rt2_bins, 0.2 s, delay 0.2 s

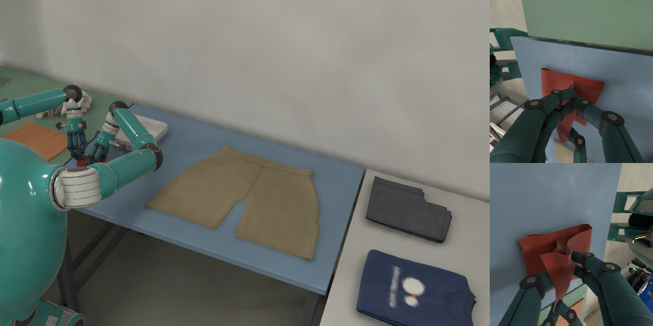R 450 -12 854, -53 18 -83, -85 -3 53, 0, tips 0 -6 147, 12 6 148, -12 5 148. L 478 71 861, -38 -29 -88, 92 0 -40, 0, tips 0 7 146, 12 -4 147, -12 -1 147. Base. Camera -862 -976 2093, 77 22 -60, 34 -94 9

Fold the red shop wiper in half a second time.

0 131 128 126 128 131 128 254 128 128 128 128 128 128 128 128 128 130 128 124 128 131 128 255 128 128 128 128 128 128 128 128 128 128 128 128
